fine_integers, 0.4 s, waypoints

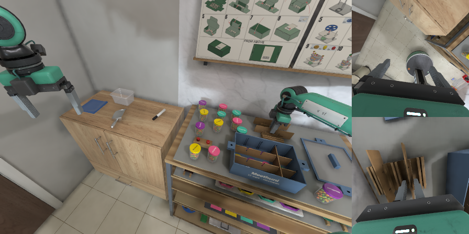R 590 -587 58, 0 0 -100, -88 48 0, 20. L 501 283 333, 0 0 -100, 0 -100 0, 110. Base. Camera 139 -13 575, 76 -10 -64, -14 -99 0
58951,-58743,5809,16057,-26969,36,2003,50075,28330,33336,31415,-11,-39,11000,0,0,0

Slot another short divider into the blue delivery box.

58951,-58743,5009,15945,-27047,166,0,50055,28323,33279,31407,-10,-24,11000,2,-2,-3
